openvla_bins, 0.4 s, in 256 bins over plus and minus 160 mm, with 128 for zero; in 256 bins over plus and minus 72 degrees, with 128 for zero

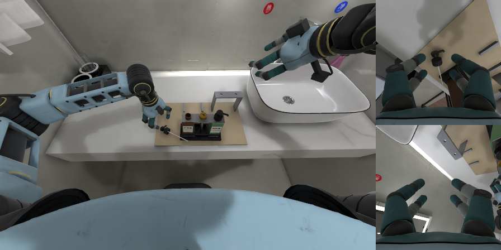R 225 -189 368, -24 -22 95, -70 72 0, 49, tips 19 -33 131, 19 32 131, -19 33 131, -19 -32 131. L -124 -25 547, 4 45 89, 64 -70 32, 47, tips 19 32 131, 19 -31 131, -19 -31 131, -19 31 131. Camera 563, 0 -50 -86

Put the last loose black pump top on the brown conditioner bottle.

161 114 147 119 115 168 113 128 128 128 128 128 128 128 128 128 128 128 128 130 137 135 124 120 118 106 128 128 128 128 128 128 128 128 128 128 128 128
